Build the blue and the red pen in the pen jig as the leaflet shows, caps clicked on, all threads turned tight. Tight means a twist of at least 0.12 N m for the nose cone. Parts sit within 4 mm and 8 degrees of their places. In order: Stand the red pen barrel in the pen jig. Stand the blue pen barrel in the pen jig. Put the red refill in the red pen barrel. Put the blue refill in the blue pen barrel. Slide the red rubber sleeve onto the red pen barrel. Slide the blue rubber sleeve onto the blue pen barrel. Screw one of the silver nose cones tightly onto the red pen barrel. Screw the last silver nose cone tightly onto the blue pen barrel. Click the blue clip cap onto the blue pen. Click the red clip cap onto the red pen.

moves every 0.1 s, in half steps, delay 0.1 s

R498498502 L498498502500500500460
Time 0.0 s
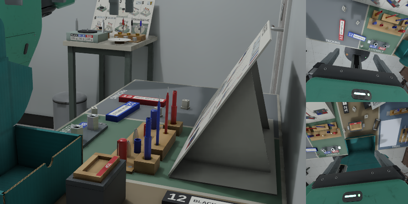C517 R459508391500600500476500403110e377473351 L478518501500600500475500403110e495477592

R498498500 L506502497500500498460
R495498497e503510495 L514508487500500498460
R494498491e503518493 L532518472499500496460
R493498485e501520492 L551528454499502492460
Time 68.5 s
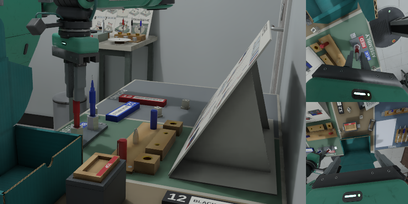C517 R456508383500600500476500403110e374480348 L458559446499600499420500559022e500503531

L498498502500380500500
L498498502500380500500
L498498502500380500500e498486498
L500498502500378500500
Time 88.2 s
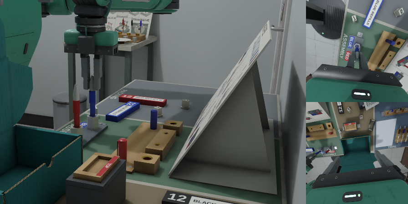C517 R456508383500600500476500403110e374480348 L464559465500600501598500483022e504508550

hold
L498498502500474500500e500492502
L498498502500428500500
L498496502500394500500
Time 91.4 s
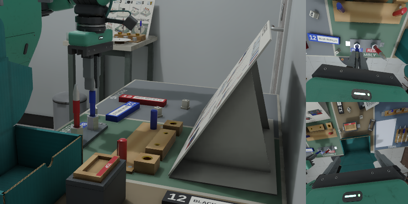C517 R456508383500600500476500403110e374480348 L464558466500600500439500421012e502491551

L498500502500622500500e504520499
L498500502500622500500
L498500502500620500500
L498500502500620500500
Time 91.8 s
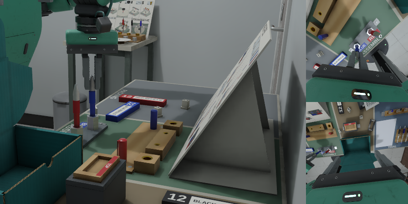C517 R456508383500600500476500403110e374480348 L464558466500600500400500498012e503496551

L498500502500620500500e502516498
L498500502500620500500
L498500500500622500500
L498500500500620502500
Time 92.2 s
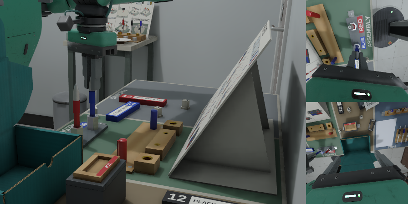C517 R456508383500600500476500403110e374480348 L465558466500600500436500577012e504500551

L496500503500622502500e502516498
L496500503498622500500
L496500503498620500500
L496500503500620502500
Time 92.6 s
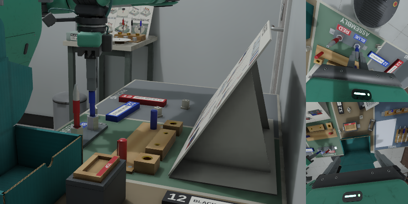C517 R456508383500600500476500403110e374480348 L465558466500600500520500598012e504503551

L498500502500620502500e499512496
L498500502500622502500
L498500502500620502500
L498500502500620500500
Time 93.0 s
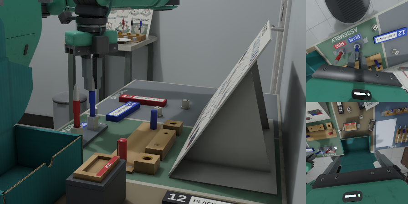C517 R456508383500600500476500403110e374480348 L465558466500600501589500545012e504506550

L496500503500620500500e502510502
L496500503500594502500
L498500502500546502500
hold
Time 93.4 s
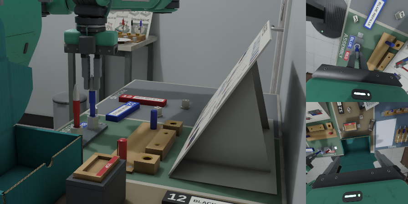C517 R456508383500600500476500403110e373480348 L465558466500600500598500483012e504507550

hold
L498500502500500500510
hold
hold
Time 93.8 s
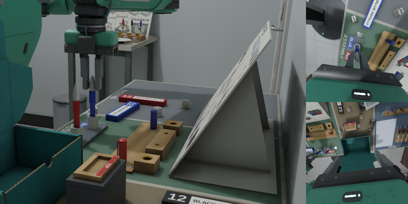C517 R456508383500600500476500403110e373480348 L465558466500600500598500482022e504507550

hold
L498498502500490500500
L498498502500450500500
L498498502500406500500e501490504
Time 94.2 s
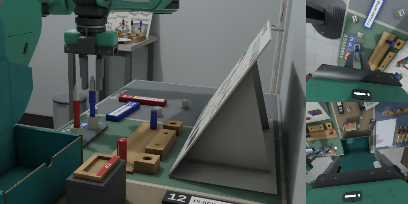C517 R456508383500600500476500403110e374480348 L464558466500600501600500497022e504507550

L498498502500384500500
L498498502500380498500
L498498502500380498500
L498498502500380500500e501488504
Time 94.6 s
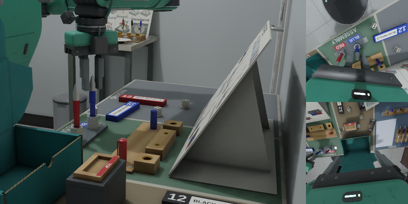C517 R456508383500600500476500403110e374480348 L464558466500600500566500575022e504505550

L498498502500380500500
L498498502500378498500
L498500502500378498500e498486500
L498498502500380500500
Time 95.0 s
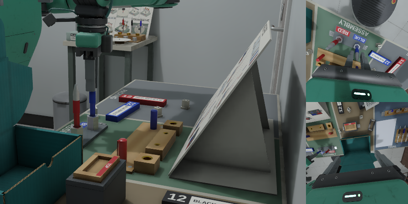C517 R456508383500600500476500403110e374480348 L464558466500600500483500599022e504502550

L498498502500378500500
L498498502500378500500e498484498
L498498502500380500500
L498498502500380498500
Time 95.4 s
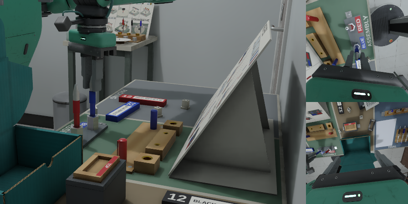C517 R456508383500600500476500403110e374480348 L464558466499600500412499548022e504499551

L498498502500380500500e498484502
L498498502500380500500
L498498502500378500500
L498498502500380500500e495480497
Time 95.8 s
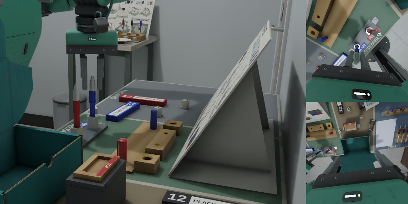C517 R456508383500600500476500403110e374480348 L464558466500600500408500462022e503495551

L500498502500380498500
L498498502500380498500
L496498503498380500500e496480499
L498498502498388500478
